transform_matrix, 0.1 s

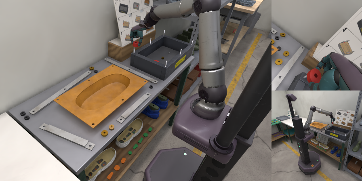R 612 -195 989, 0 0 -100, 100 0 0, 19, tips 15 23 124, 15 69 125, 6 45 63, -10 42 56, -22 41 51. Base. Camera -4 711 1509, 42 -64 -64, -81 -59 7
matrix: 0.000 1.000 0.002 0.612 1.000 0.000 -0.004 -0.195 -0.004 0.002 -1.000 0.989; gripper: 0.019; thumb: 0.015 0.023 0.124; index: 0.015 0.069 0.125; middle: 0.006 0.045 0.063; ring: -0.010 0.042 0.056; little: -0.022 0.041 0.051
base: 0.000 0.000 0.000

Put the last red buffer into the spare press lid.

matrix: 0.000 1.000 0.001 0.584 1.000 0.000 -0.003 -0.253 -0.003 0.001 -1.000 0.980; gripper: 0.004; thumb: 0.016 0.037 0.121; index: 0.017 0.056 0.122; ring: -0.010 0.043 0.055; little: -0.022 0.042 0.051
